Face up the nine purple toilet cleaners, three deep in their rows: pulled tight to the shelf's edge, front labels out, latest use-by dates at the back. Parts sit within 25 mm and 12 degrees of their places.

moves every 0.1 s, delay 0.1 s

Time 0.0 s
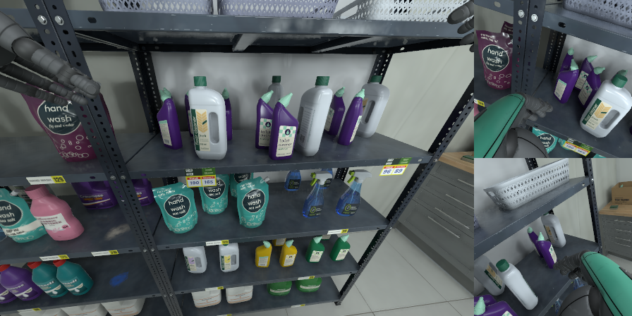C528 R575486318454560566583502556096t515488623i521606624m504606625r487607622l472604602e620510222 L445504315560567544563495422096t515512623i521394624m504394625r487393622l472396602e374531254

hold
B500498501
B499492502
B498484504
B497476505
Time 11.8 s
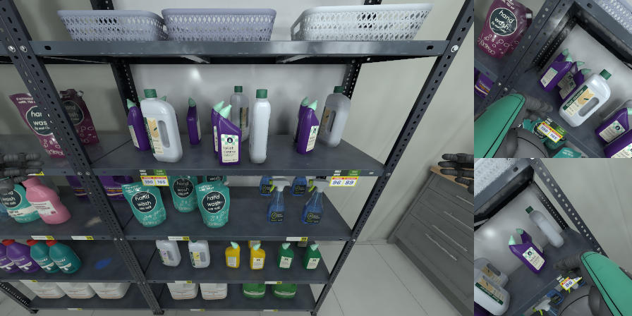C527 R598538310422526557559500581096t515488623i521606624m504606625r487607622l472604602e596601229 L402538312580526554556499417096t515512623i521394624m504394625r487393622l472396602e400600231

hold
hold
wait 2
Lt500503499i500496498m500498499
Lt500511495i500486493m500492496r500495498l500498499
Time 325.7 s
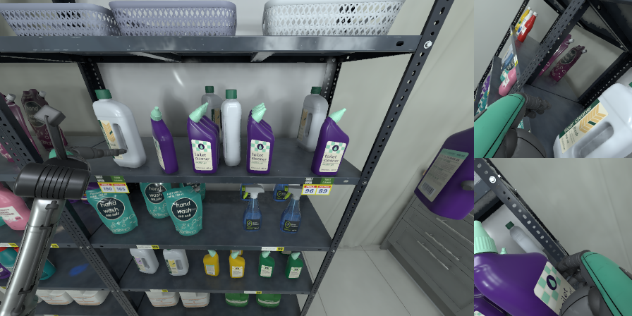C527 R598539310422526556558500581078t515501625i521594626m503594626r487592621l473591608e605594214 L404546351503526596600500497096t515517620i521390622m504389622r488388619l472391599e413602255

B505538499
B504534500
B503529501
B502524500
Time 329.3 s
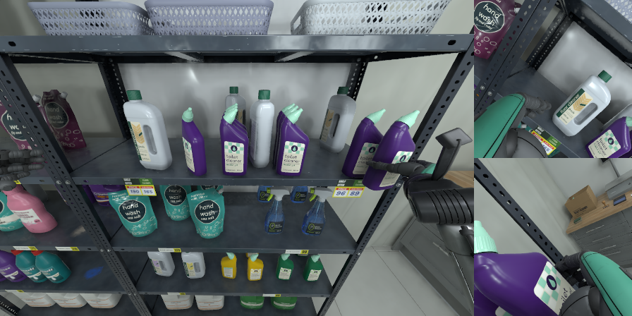C527 R603554345497526596600500504078t515501625i521594626m504594626r487592621l473591608e589604241 L402538314580526554556500417096t515517620i521390622m504389622r488388619l472391599e398599229

Rt503526499i499489501m501490500r500493501l500501500 L500500500
hold
L500500500
Rr501495500 L500500500
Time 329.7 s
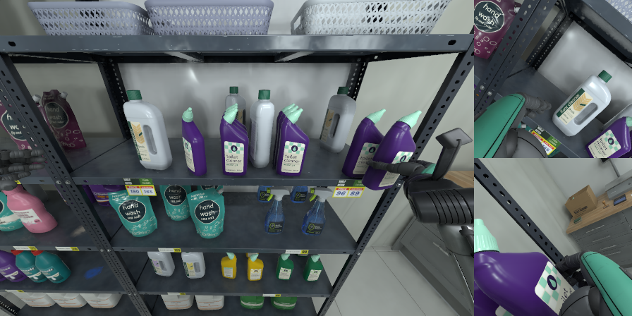C527 R603554345497526596600500504078t516501625i520594626m503594626r486592622l473592608e589604241 L402538314580526554556500417096t515517620i521390622m504389622r488388619l472391599e398599229

hold
hold
R498499500500502500500
R497498501500505500500
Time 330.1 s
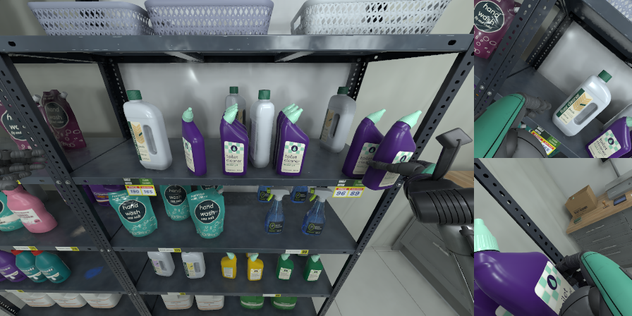C527 R603554345497526596600500503078t516501625i520594626m503594626r486592622l473592608e589604241 L402538314580526554556500417096t515517620i521390622m504389622r488388619l472391599e398599229

R496498502500506500500
R496499502500506500500t501525499
R496499503500505500500
R497499503500505500500
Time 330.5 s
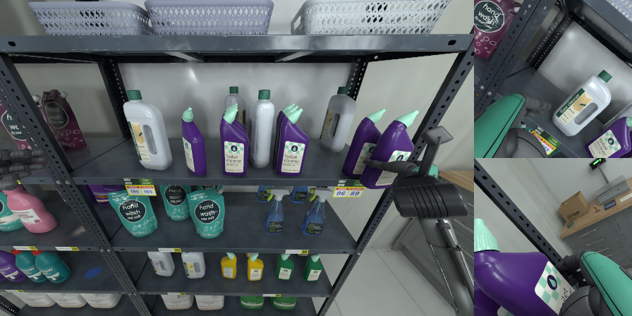C527 R602554346505526596600500495078t515501625i520594626m503594626r486592622l473592608e587605245 L402538314580526554556500417096t515517620i521390622m504389622r488388619l472391599e398599229

R497498502501506500500e499498510
R497498503501506500500
R497499504500506500500
R496499505500505500500
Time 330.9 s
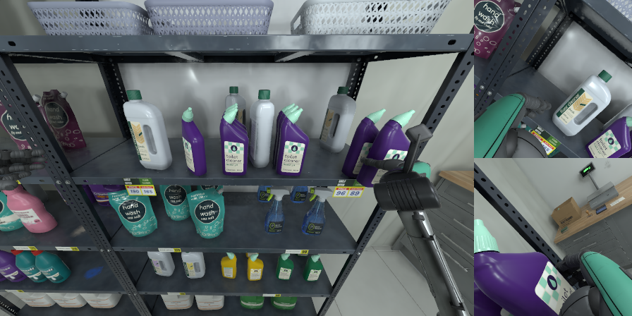C527 R601554348513526596599500486078t515501624i520594626m503594626r486592622l473592608e586604249 L402538314580526554556500417096t515517620i521390622m504389622r488388619l472391599e398599229

R496498506500505500500
R496499508500505500500
R497499510500504500500
R498499512500503500500t501525499i501488501
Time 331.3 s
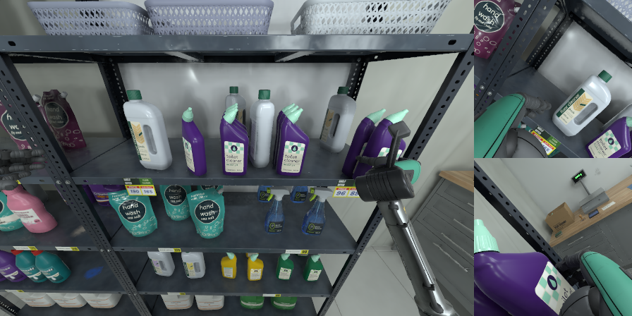C527 R599554351521526594598500479078t515501624i520594626m503594626r486592622l473592608e584603255 L402538314580526554556500417096t515517620i521390622m504389622r488388619l472391599e398599229

R499499514
R500499516
R500499516
R500499516e500495510
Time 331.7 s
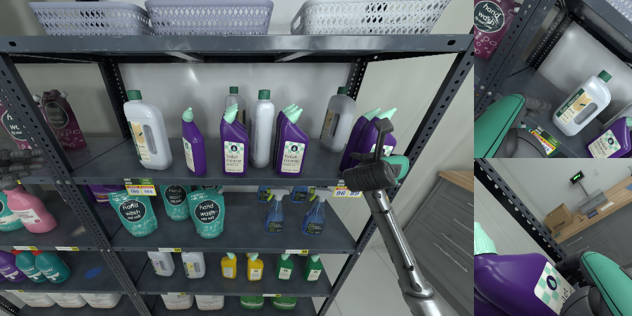C527 R600554358523526594597500477078t513501624i521594626m504594626r487593622l473592608e582602260 L402538314580526554556500417096t515517620i521390622m504389622r488388619l472391599e398599230

R500499517e501494510
R500500517
R500500516
R499500516
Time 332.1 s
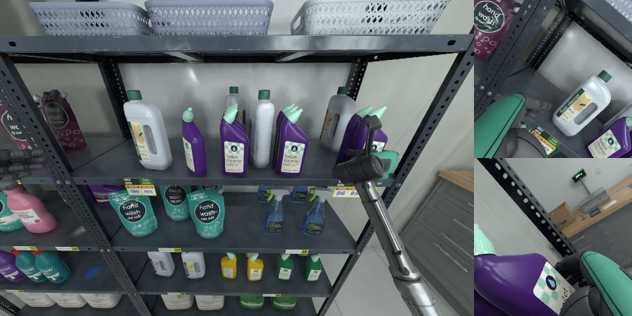C527 R600555365523526594597500477078t513501624i521594626m504594626r487593622l473592608e581600265 L402538314580526554556500417096t515517620i521390622m504389622r488388619l472391599e398599230

R499500517t504526500i500489501
R500500517
R500500517501500500500
R500499516
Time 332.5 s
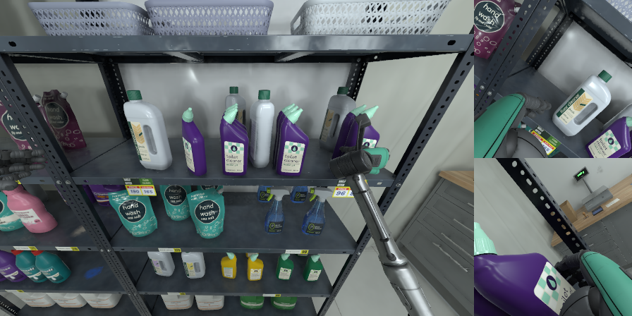C527 R600555372522526594597500477078t514501624i521594626m504594626r487593622l473592608e580598269 L402538314580526554556500417096t515517620i521390622m504389622r488388619l472391599e398599229

R500500516
R500499516e500493510
R500500515
R500500513
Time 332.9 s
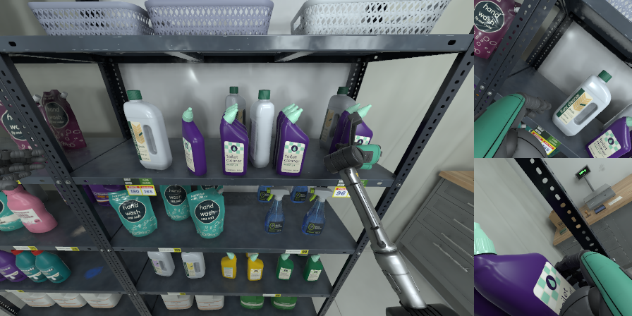C527 R600555379523525594597500477078t514501624i521594626m504594626r487593622l473592608e578595273 L402538314580526554556500417096t515517620i521390622m504389622r488388619l472391599e398599230

R499503508t504526500
R499505503
R500504500
hold
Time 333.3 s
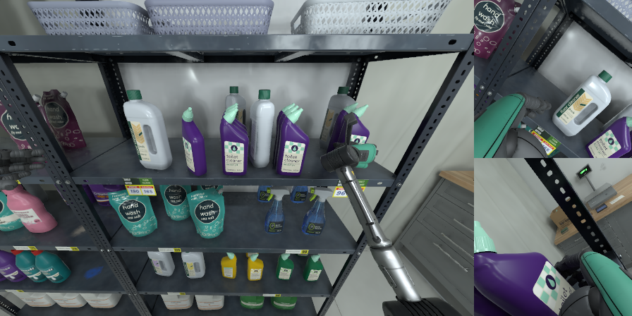C527 R600557381523525594597500477078t516501625i521594626m504594626r487592622l473592608e578594275 L402538314580526554556500417096t515517620i521390622m504389622r488388619l472391599e398599230

hold
hold
R501502500t500520500i499492501m500493500r500496500
R501501499t500507500i500497500m500498500r500499500
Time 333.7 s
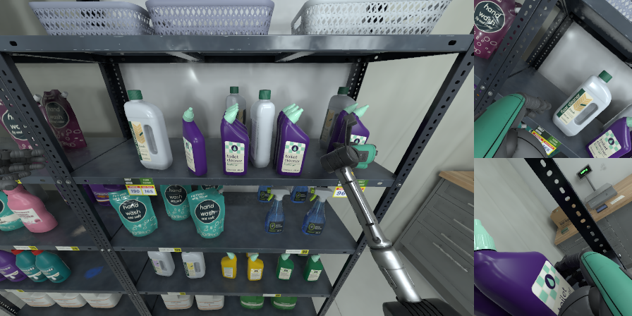C527 R600557381522525594597499477078t518500625i521594626m504593626r487592622l473592608e578594275 L402538314580526554556500417096t515517620i521390622m504389622r488388619l472391599e399599230

R500501499t499500500i500501500m500501500r500501500
R500500498t500499500m500502500r500502500l500501499
R500499498500500501500t500500501i500502500m500502500r500503500l500502499
R499498497500500501500t501500501i500503500m500503500r500503500l500503499
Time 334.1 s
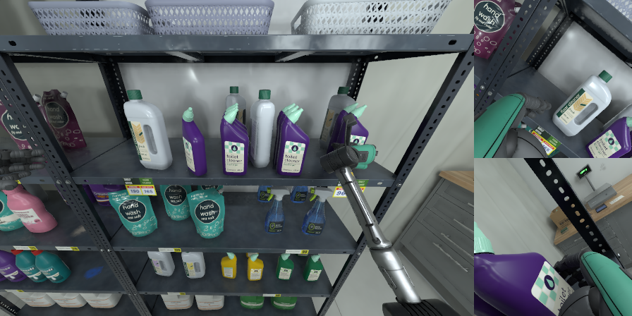C527 R599557381522525594597500477083t517497624i521595626m504595626r487593622l473592608e578595274 L402538314580526554556500417096t515517620i521390622m504389622r488388619l472391599e398599229

R497498490t501496501i500506500m500506500r500507500l500504498
R496499481t499489498i500512497m500512499r500513499l499512494
R496500475500497500500t498486496i500513495m500514497r500515497l499514492
R497500472500495500500t498490496i500509496l499514492e511510477
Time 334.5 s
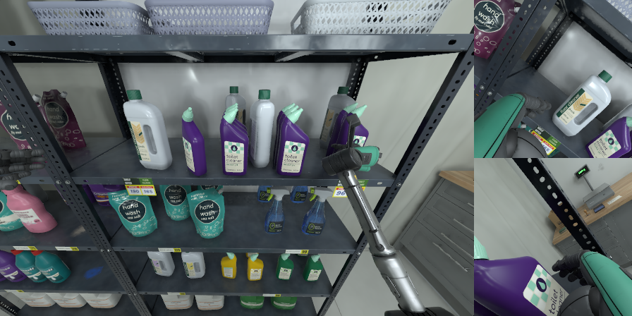C527 R598557375522526594597500477096t517490624i522605624m504604626r487604621l473600605e578596272 L402538314580526554556500417096t515517620i521390622m504389622r488388619l472391599e398599229

R500499476500494500500i500504498l500506496
R501499483499493500500m500501499
R501500492
R500500498
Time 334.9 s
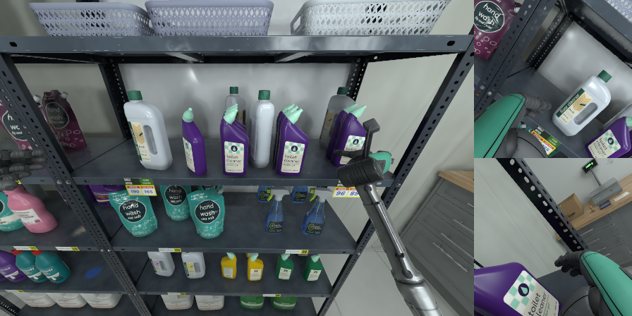C527 R597557367513526596599500486096t515483620i522611622m504611623r487611619l472609599e582600264 L402538314580526554556500417096t515517620i521390622m504389622r488388619l472391599e398599230

hold
hold
hold
hold
R501500499
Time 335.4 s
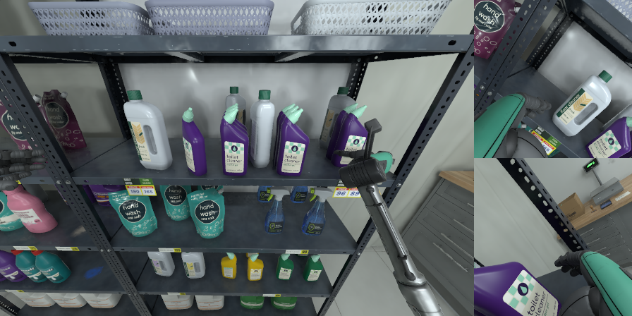C527 R597557366513527596599500486096t515483620i522611622m504611623r487611619l472609599e583600263 L402538314580526554556500417096t515517620i521390622m504389622r488388619l472391599e398599229

R501500500
hold
hold
R501500500
hold
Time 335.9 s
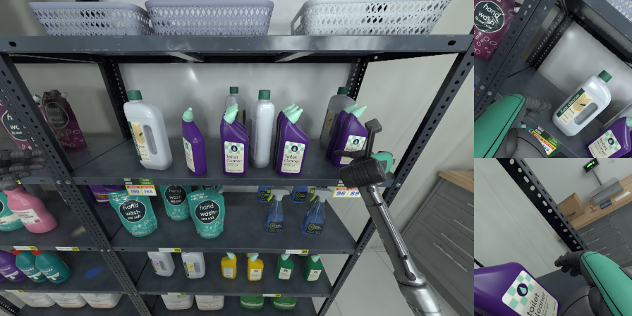C527 R597557366513527596599500486096t515483620i522611622m504611623r487611619l472609599e583600263 L402538314580526554556500417096t515517620i521390622m504389622r488388619l472391599e398599229

R501498496500497500500 L505503504
R502493490500493500500 L512510511
R504489483500489500500 L521518519
R505487477501485500500 L529523527500501500500
